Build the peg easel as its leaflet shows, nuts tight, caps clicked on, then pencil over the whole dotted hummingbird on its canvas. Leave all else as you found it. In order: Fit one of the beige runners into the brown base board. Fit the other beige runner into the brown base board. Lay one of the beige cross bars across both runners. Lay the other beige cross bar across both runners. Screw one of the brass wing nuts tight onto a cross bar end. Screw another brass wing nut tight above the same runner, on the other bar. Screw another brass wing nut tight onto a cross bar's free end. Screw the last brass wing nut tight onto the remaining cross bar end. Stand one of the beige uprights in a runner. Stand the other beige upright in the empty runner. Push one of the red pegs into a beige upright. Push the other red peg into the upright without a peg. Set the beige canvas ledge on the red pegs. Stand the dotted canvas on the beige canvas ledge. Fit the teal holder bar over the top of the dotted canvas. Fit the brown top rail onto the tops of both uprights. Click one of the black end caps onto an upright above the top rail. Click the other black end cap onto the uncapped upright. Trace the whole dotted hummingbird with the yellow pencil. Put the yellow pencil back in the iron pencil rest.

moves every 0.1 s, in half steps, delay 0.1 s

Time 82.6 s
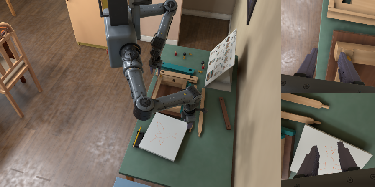C550 R570828468505600504517503401042e502744436 L527842597500600500594500467046e553739655

L531500509
L538500488
L539500471
L518500460
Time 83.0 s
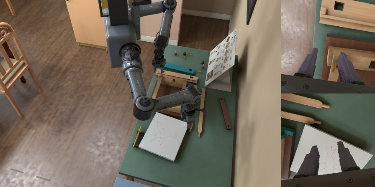C550 R570828468505600504517503401042e502744436 L534842598499600500594501467046e552738660

L494500457
L483502453
L479502454e504502444
L476500470e502502460
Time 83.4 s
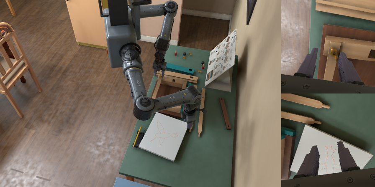C550 R570828468505600504517503401042e502744436 L533842588500600500594500467046e554739651

L471500490e501504480
L462500512
L461500529
L480500539
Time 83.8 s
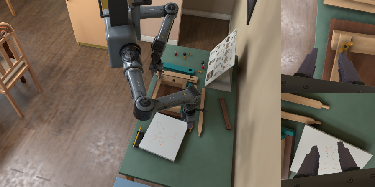C550 R570828468505600504517503401042e502745436 L527842587500600500594500467046e554740646

L503500545
L517500547
L519500545
L526500528
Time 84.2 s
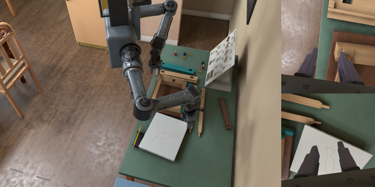C550 R570828468505600504517503401042e502745436 L527842597500600500594500467046e553739655

L533500509
L538500488
L538500473
L518500462
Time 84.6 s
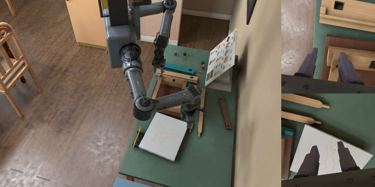C550 R570828468505600504517503401042e502745436 L534842598499600500594501467046e552738660

L494500457
L481500453
L479500454e504502444
L476500470
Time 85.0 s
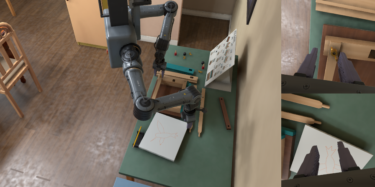C550 R570828468505600504517503401042e502745436 L533842588500600500594500467046e554740651

L471500490
L462502512
L461502529
L480500539
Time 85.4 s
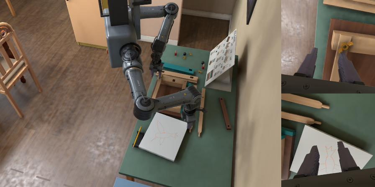C550 R570828468505600504517503401042e502744436 L527842587500600500594500467046e554740646

L506500543
L517500547
L519500547
L524500530
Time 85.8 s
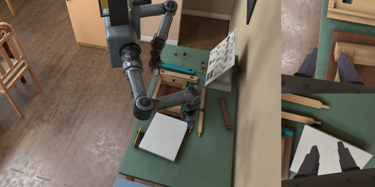C550 R570828468505600504517503401042e502744436 L527842597500600500594500467046e553740655

L531500509
L538500488
L539500471
L518500462
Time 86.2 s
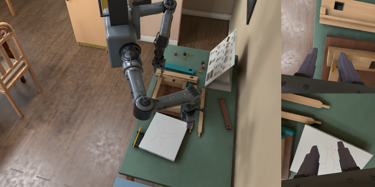C550 R570828468505600504517503401042e502744436 L534842598500600500594501467046e552739660

L498500459e507498455
L501502468e505496466
L513502482e502498488
L513500494e500500498
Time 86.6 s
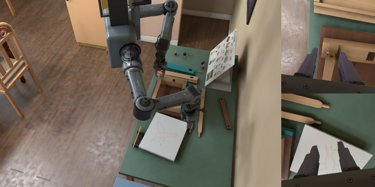C550 R570828468505600504517503401042e502744436 L536843590500600500594500467046e554738653

L506500501e500504502
Le500502502
L500500500500500500460
L500500500500500500460
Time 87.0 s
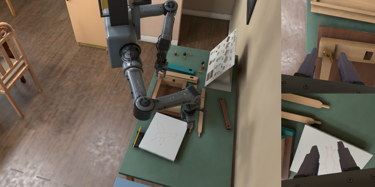C550 R570828468505600504517503401042e502744436 L537843590500600500594500467046e554739653

L500500500500500500460
hold
hold
L500500500500500500468
hold
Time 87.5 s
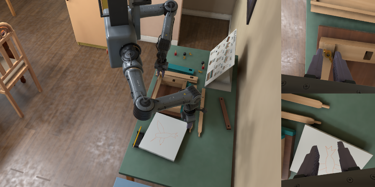C550 R570828468505600504517503401042e502744436 L537843590500600500594500467017e554739652

hold
hold
hold
hold
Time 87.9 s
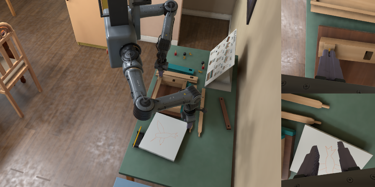C550 R570828468505600504517503401042e502744436 L537843590500600500594500467002e554739652

hold
L500500500500542500500
L500500500500582500500
L500500500500596500500
L500500500500598500500e500476488
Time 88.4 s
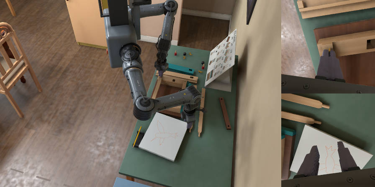C550 R570828468505600504517503401042e502744436 L537843590500600500574500433002e554737651

L500500500500598500500
L500500500500598500500e498472484
L500500500500598500500
L500500500500598502500
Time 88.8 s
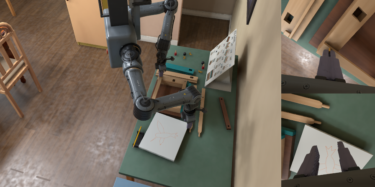C550 R570828468505600504517503401042e502745436 L537843590500600501509501400002e554732648

L500502500500598502500e497474481
L500502500500598502500
L500502500500598502500
L500502500500598502500
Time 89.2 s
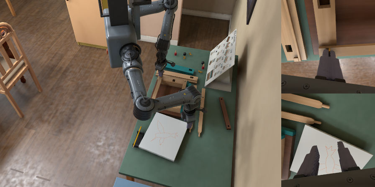C550 R570828468505600504517503401042e502744436 L537843590501600500440501420002e553726645

L500502500500600502500
L500502502502596500500e494474475
L500502502502576500500
L500500500500474500500
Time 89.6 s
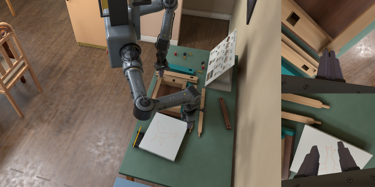C550 R570828468505600504517503401042e502744436 L537843590500600500403500475002e552721641

hold
hold
hold
hold
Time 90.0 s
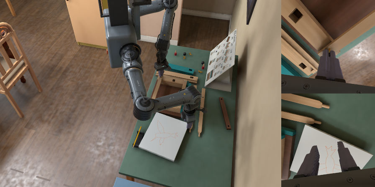C550 R570828468505600504517503401042e502745436 L537843590500600500408500461002e552722642

L500500500500494500518
hold
hold
hold
hold
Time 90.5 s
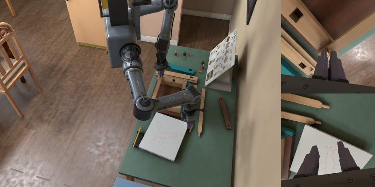C550 R570828468505600504517503401042e502745436 L537843590500600500409500459016e552722642

hold
L500494500
L500478500
L507464509498496498500
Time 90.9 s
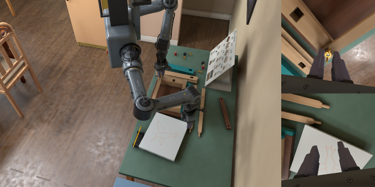C550 R570828468505600504517503401042e502745436 L537842590500600500409500458020e552722642

L520460531499486492500
L534466558498474486500
L547478578497464479500
L553490589495462477525
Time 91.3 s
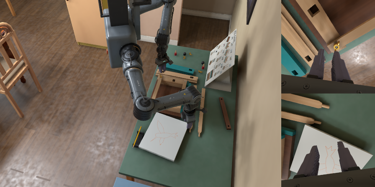C550 R570828468505600504517503401042e502745436 L541834597507600499414505449020e550715651

L555496591493464479500
L555500593493464481500e470532617
L555506593493466481500e461566638
L553512593491468480500e445574637
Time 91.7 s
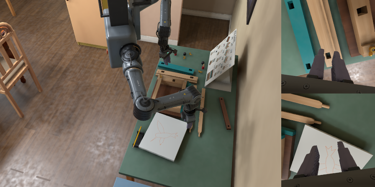C550 R570828468505600504517503401042e502745436 L552833614521598499431514429020e544716673

L553516593491468480500e430574627
L553520593489470480500e423562608
L553524591487470480500e412560598
L553528589487470480500e409562583
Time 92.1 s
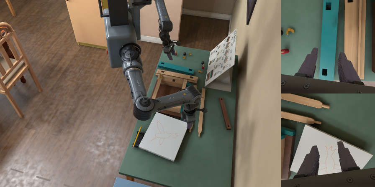C550 R570828468505600504517503401042e502745436 L565836637537593498456516412045e530732701

L552536587485470480500
L550542582483470479500e415556554
L549548580481470479500e423556539
L544550573483472481500
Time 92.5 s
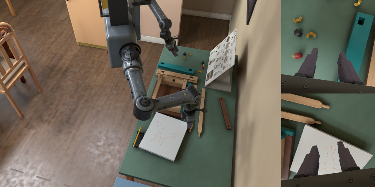C550 R570828468505600504517503401042e502744436 L576844656550586499480510403045e511745716

L536544556484478483500
L525534536488486486500
L514516514493494491500
hold
